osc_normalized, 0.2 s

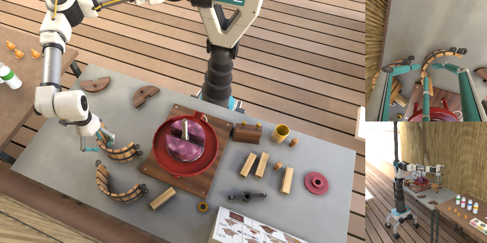R 573 -329 153, 0 1 -100, -97 25 1, 39, tips 0 -26 200, 23 13 199, -22 13 200. Base. Camera 855 126 1091, -45 -18 -88, -33 94 -2

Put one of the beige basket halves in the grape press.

[-0.003, 0.002, -0.103, -0.007, -0.008, -0.001, 0.55, 0.000, 0.000, 0.000, 0.000, 0.000, 0.000, 0.000, 0.000, 0.000, 0.000, 0.000, 0.000]
